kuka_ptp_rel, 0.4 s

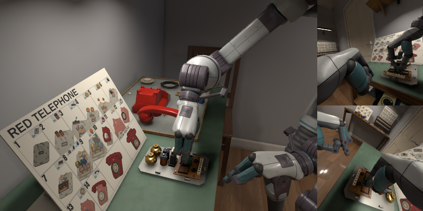R joints 47 29 -47 106 41 -63 4, 645 11 42, 3 6 -100, 68 73 6, 0, tips 21 47 152, 25 72 154, 9 54 85. L joints -2 14 -8 121 -4 -24 42, 579 148 45, 61 -37 -70, -79 -24 -57, 0, tips 29 -54 100, 26 -59 153, 8 -54 93. Torso joints 523. Base. Camera 924 523 503, -31 -84 -44, -94 34 1

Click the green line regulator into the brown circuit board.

R: PTP_REL {A1 -0.49, A2 -0.32, A3 -0.33, A4 -1.53, A5 -0.25, A6 1.40, A7 -0.81}
R: SET_middle({middle_x 0.0, middle_y 0.2, middle_z -4.5})
L: PTP_REL {A1 0.28, A2 0.06, A3 -0.04, A4 -0.21, A5 0.11, A6 -0.11, A7 0.03}
